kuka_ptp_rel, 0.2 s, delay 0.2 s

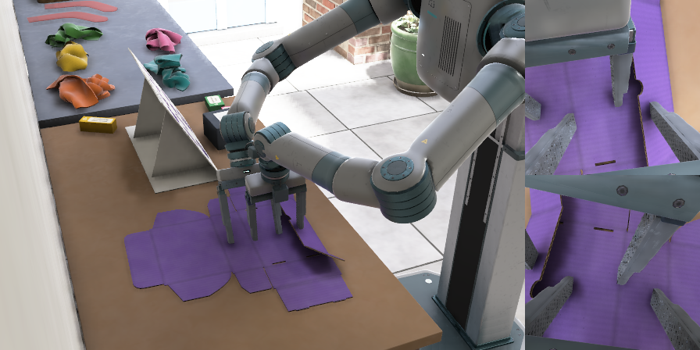R joints 57 21 -79 85 76 -59 -33, 599 51 19, 0 51 -86, 100 1 0, 110. L joints 65 29 -86 98 74 -80 -21, 550 77 41, -7 -13 -99, -100 0 7, 104. Torso joints 762. Base. Camera 938 1270 959, -24 -82 -52, -96 29 -1

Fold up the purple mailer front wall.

R: GRIP(110.0)
L: PTP_REL {A1 -0.02, A2 -0.01, A3 0.09, A4 -0.01, A5 0.01, A6 -0.08, A7 -0.03}
L: GRIP(100.1)
